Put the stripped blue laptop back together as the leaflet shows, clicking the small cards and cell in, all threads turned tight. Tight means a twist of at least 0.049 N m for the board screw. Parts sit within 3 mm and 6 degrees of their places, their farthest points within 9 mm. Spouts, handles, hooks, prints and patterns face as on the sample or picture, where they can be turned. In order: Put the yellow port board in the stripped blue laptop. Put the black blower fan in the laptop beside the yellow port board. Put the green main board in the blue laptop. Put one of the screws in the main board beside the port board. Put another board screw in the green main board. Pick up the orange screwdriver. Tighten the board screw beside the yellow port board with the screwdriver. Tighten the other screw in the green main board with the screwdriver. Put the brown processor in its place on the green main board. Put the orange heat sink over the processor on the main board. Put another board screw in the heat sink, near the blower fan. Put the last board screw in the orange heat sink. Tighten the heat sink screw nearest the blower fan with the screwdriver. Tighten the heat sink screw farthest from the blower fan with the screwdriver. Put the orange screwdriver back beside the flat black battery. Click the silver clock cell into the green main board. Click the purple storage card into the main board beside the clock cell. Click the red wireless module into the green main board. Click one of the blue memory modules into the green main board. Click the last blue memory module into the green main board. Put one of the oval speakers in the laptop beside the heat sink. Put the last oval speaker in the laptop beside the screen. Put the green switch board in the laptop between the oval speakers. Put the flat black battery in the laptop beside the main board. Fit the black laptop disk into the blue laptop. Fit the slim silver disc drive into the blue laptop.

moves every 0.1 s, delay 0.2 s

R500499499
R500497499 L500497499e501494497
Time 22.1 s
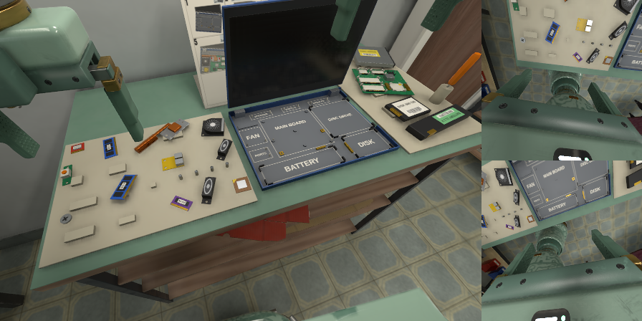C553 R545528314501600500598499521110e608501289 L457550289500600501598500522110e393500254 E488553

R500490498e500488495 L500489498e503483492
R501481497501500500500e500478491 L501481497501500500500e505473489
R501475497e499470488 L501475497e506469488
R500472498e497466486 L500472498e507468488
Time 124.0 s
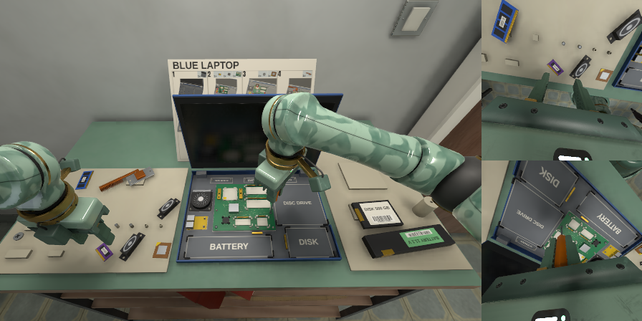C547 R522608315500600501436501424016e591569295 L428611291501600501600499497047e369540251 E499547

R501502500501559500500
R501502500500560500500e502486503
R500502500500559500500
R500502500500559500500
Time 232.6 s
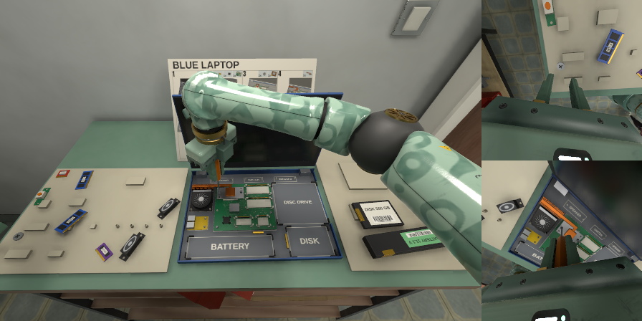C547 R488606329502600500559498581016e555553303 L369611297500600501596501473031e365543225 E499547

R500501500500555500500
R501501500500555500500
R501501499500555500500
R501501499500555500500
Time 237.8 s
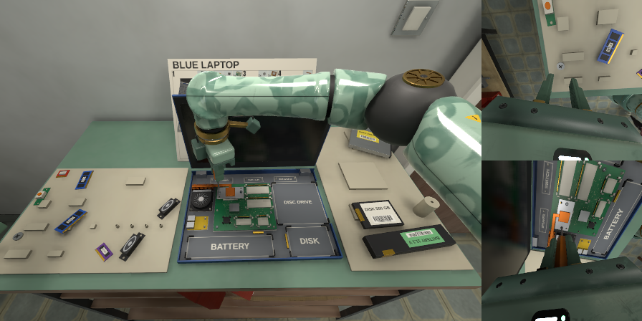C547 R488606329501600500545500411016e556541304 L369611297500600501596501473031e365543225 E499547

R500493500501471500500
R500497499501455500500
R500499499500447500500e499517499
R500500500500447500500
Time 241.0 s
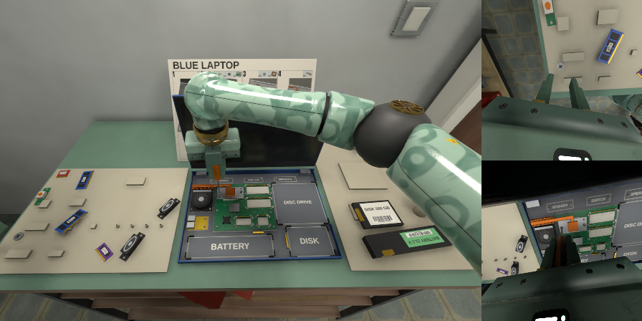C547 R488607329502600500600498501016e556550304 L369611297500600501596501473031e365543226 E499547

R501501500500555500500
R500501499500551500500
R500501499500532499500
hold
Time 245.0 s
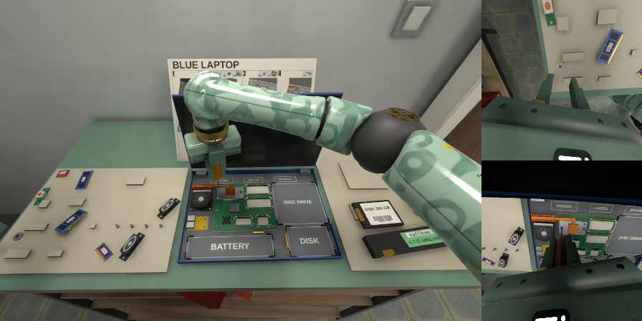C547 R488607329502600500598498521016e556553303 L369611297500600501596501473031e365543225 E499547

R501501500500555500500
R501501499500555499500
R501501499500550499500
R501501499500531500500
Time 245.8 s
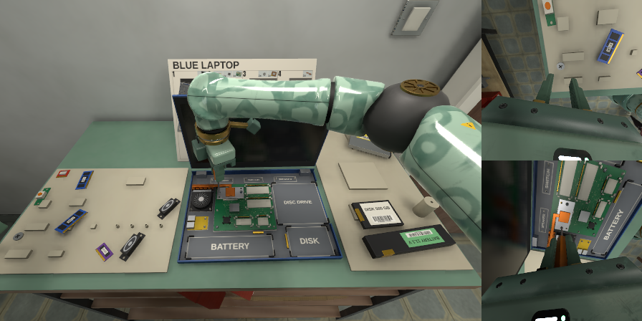C547 R488607329500600500546500411016e557544304 L369611297500600501596501473031e365543225 E499547

R500494500501487500500
R500494500500470500500e499508500
R500497500500455500500
R500499500500448500500
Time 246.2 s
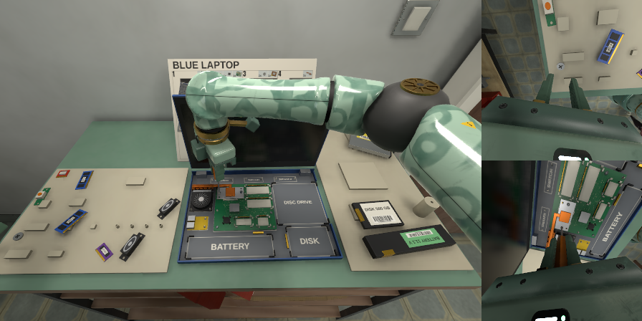C547 R488606329501600501553500415016e557544304 L369611297500600501596501473031e365543225 E499547

R500499500500447500500
R500499499500447500500
R500500499500447500500
R500500500500447500500
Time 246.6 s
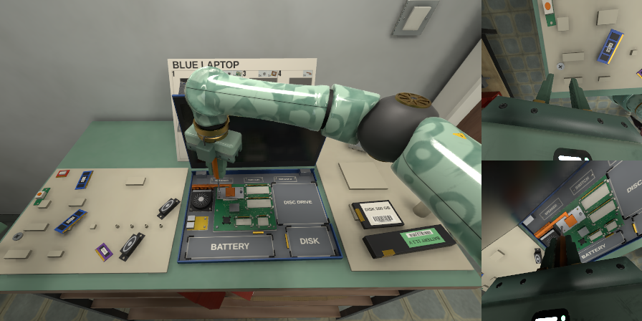C547 R488605329501600500596499472016e557549304 L369611297500600501596501473031e365543225 E499547

R499500500500447500500e495515497
R499499499500447500500
R500499499501447500500
R500500499501446500500
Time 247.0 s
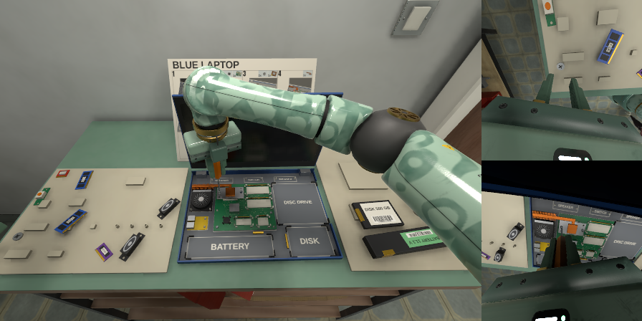C547 R488605329502600499587499549016e555555303 L369611297500600501596501473031e365543225 E499547

R500500499500446500500
R500500499500447500500e495514496
R500500499500446500500
R500500499500447500500
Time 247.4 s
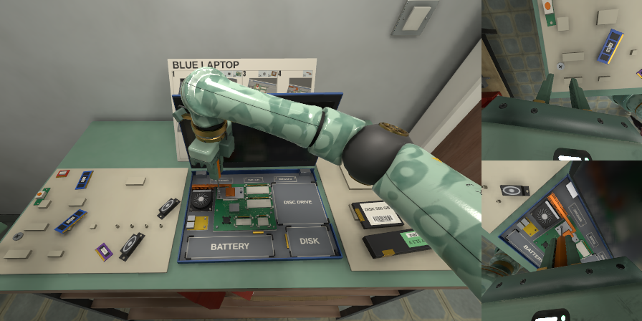C547 R487605329502600500525499597016e554560302 L369611297500600501596501473031e365543225 E499547

R500501499501451500500
R500504499501469500500
R501506500500493500500
R500504500500521500500e500501499
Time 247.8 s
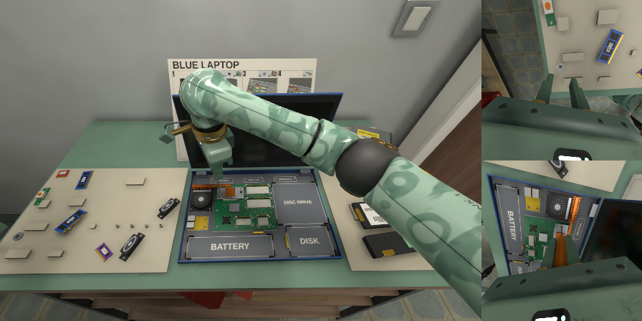C547 R487605328503600500457501590016e552565300 L369611297500600501596501473031e365543225 E499547

R500502500500543500500e501495502
R500501500500554500500
R501501501500556500500
R501501501500555500500
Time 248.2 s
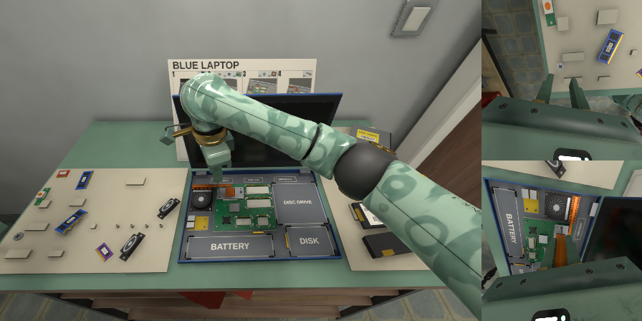C547 R487607328503600501470500595016e552566300 L369611297500600501596501473031e365543225 E499547

R501501501500555500500e503491503
R501501500500555499500
R501501500500555499500
R501501500500555500500
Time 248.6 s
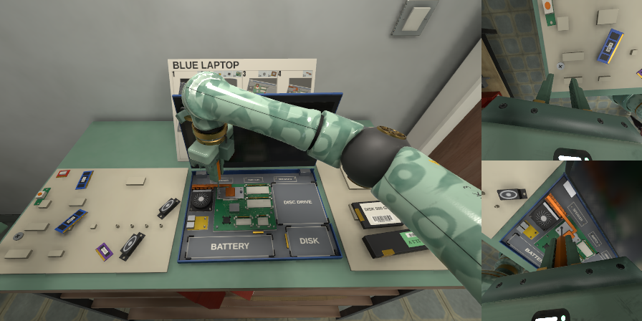C547 R488607329502600500550499586016e554560302 L369611297500600501596501473031e365543225 E499547

R501501500500555500500
R501501500500555500500e503491502
R501501500500555499500
R501501500500555499500
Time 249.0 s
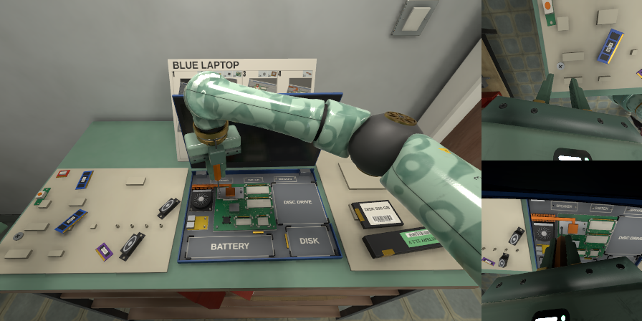C547 R488607329502600499598499521016e555554303 L369611297500600501596501473031e365543225 E499547

R501501499500555500500
R501501499501555500500
R501501499500551499500
R501501500500532499500e500496500
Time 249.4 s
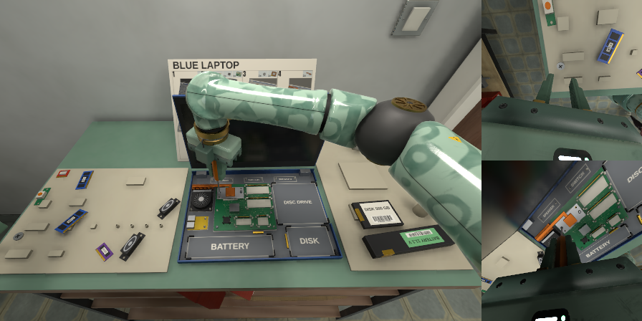C547 R488607329501600500582499443016e557549304 L369611297500600501596501473031e365543226 E499547

R501501500500512499500
R501501500500502500500
hold
hold
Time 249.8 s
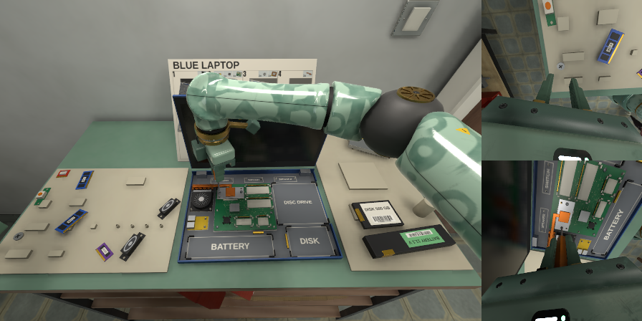C547 R488607329501600500545500411016e557547304 L369611297500600501596501473031e365543225 E499547

hold
hold
R500497499500495499507
R500494499500487499500
R500494500500470500500
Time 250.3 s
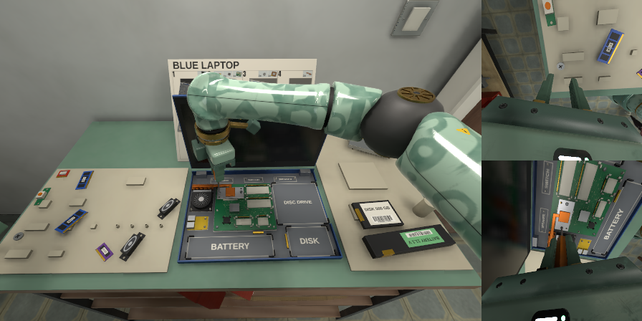C547 R488607329500600500545500411016e557547304 L369611297500600501596501473031e365543225 E499547

R500497500500455501500
R500499500500448500500
R500499500500447500500
R500500500500447500500
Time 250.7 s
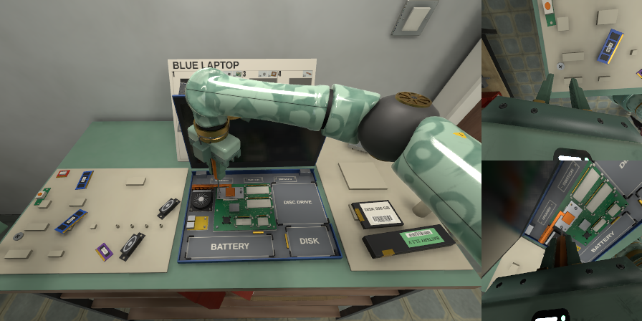C547 R488605329501600500583499445016e557548304 L369611297500600501596501473031e365543225 E499547

R500500500500447500500
R500499500500447500500e497515497
R499499499500447500500
R499500499500446500500
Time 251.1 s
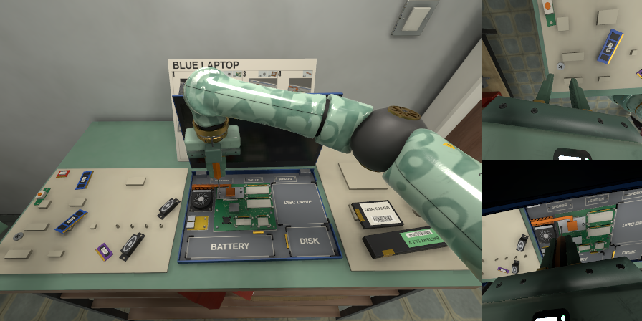C547 R488605329502600499598498521016e556553303 L369611297500600501596501473031e365543225 E499547

R500500499500447500500
R500500499500446500500
R500499500501446500500
R500500499500447500500e497515495
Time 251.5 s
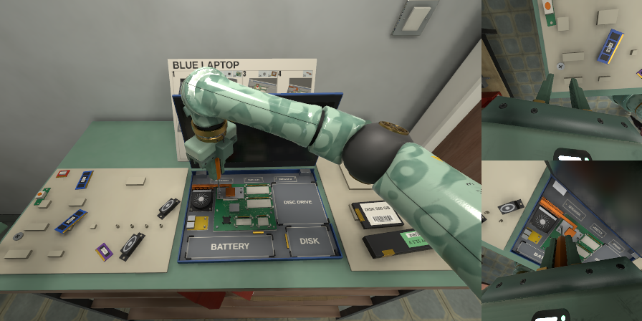C547 R488605329503600499553499585016e554559302 L369611297500600501596501473031e365543225 E499547

R500500499500447500500
R500500499500447500500
R501501499500451500500
R501504499500469500500
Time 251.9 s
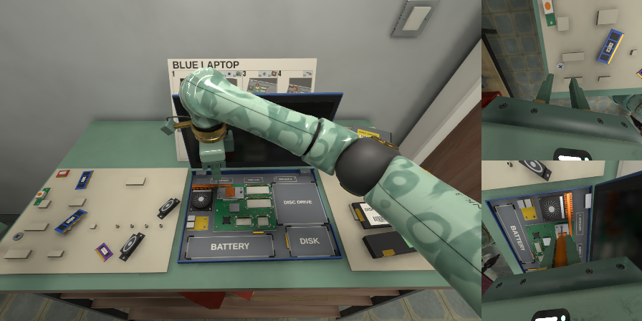C547 R487605328503600500485500599016e552564300 L369611297500600501596501473031e365543225 E499547

R500506500500491500500
R500504500501516500500e500503499
R501502500501534500500e502497501
R501501500500539500500
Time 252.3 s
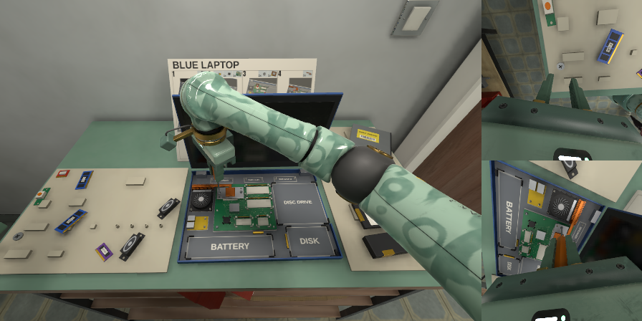C547 R487607328503600500445501584016e552568299 L369611297500600501596501473031e365543225 E499547

R501501501500538500500
R500501500500537499500
R501501500500536499500
R501501500500536500500e502495502
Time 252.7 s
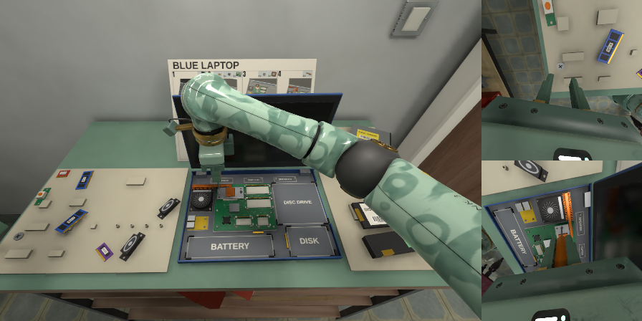C547 R487607329502600500498500600016e553565300 L369611297500600501596501473031e365543226 E499547

R501501500500536500500
R501501500500536500500
R501501500500536500500
R501501500500536499500
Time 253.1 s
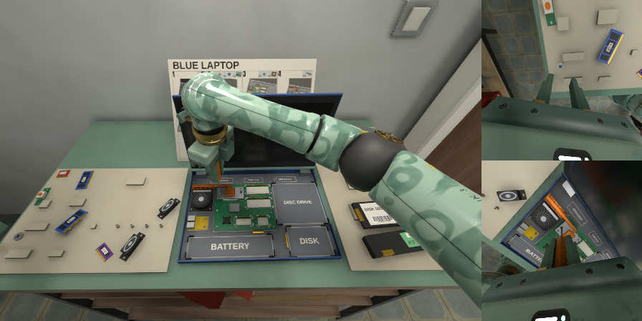C547 R487607329502600500549499587016e554562301 L369611297500600501596501473031e365543226 E499547

R501501500500536499500
R501501500500536500500e502496502
R501501500500536500500
R501501500500536500500
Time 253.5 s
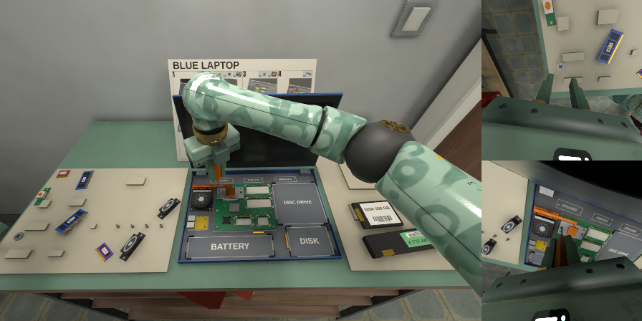C547 R488607329502600500587498550016e555558302 L369611297500600501596501473031e365543226 E499547

R501501500500536500500
R501501500500536499500
R501501500500536499500
R501501500500536500500
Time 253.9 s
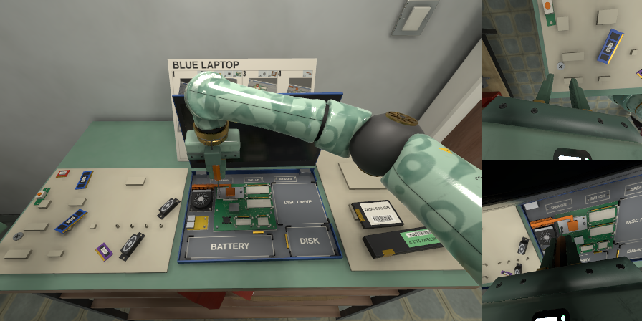C547 R488607329501600500600499499016e556555303 L369611297500600501596501473031e365543225 E499547

R501501500500536500500
R501501500500537500500e501495501
R501500499500537499500
R501500499500536499500
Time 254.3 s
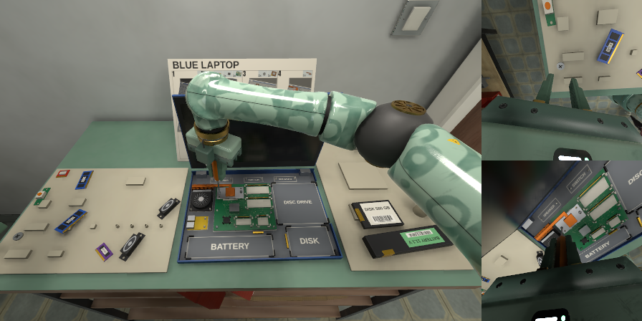C547 R488607329501600500585499448016e556551304 L369611297500600501596501473031e365543225 E499547

R501501499500533500500
R501500500500521500500
R501500500500508499507
R500500500500502499500
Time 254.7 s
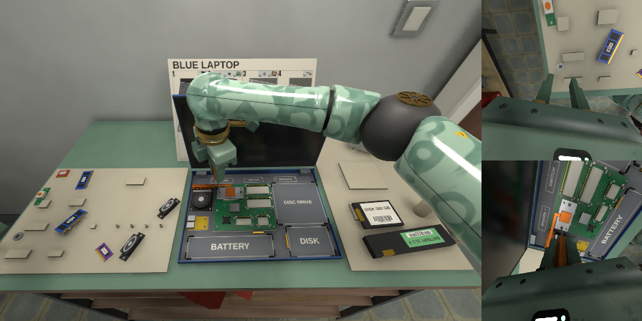C547 R488607329500600500551500414018e557548304 L369611297500600501596501473031e365543225 E499547

hold
hold
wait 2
R501500499500490500500
R501500499500481500500
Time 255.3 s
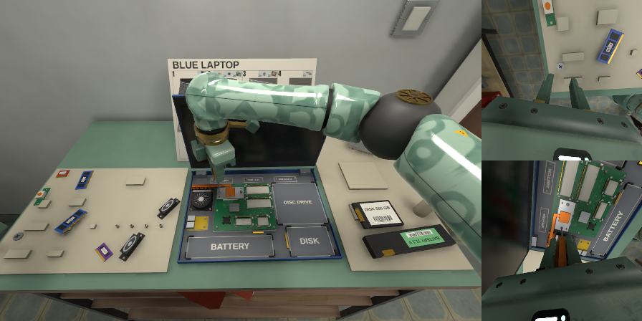C547 R488607329501600500548500412018e557547304 L369611297500600501596501473031e365543225 E499547

R500500500500477500500
R500500500500478500500
R500498499500486500500
R501494499500495500500
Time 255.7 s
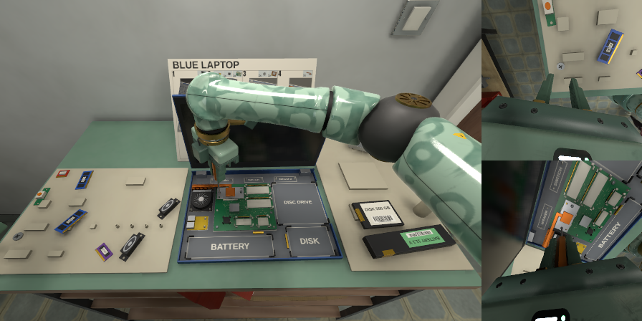C547 R488607329501600500566500425018e557549304 L369611297500600501596501473031e365543225 E499547

R501489499500498500507
R502486499500496500507
R505487500500488500500
R509489500500479500500e508503500
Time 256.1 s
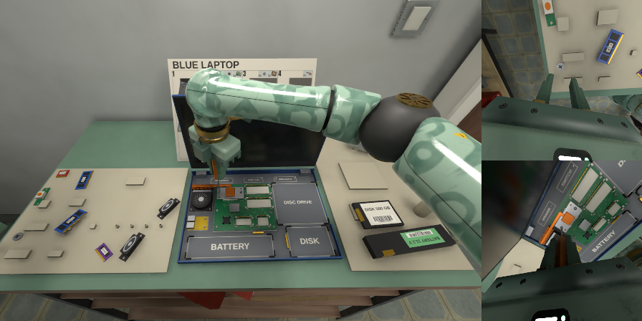C547 R488605329501600500576500435017e557548304 L369611297500600501596501473031e365543225 E499547

R511493500500468500500
R512497500500459500500
R511500500500456499500
R509500500500455499500
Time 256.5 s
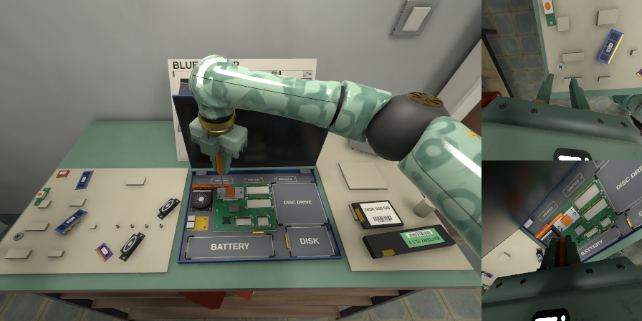C547 R492600329501600500592499461016e560549304 L369611297500600501596501473031e365543225 E499547

R507499500500455500500
R507500500500455500500e505515497
R508501500500455500500e503517497
R509501500500456499500e504515497
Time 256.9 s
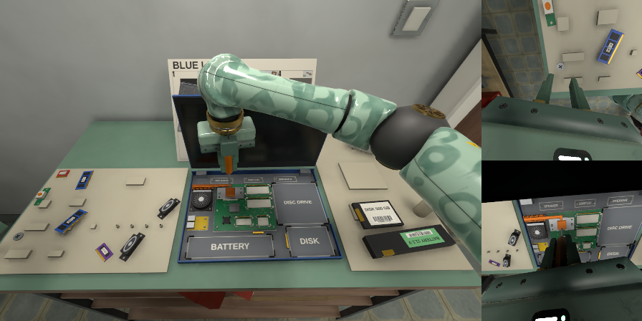C547 R495600329502600500596499528016e563553304 L369611297500600501596501473031e365543225 E499547

R511502500500458499500
R513505500500462500500
R510507499500472500500
R507507499500483500500
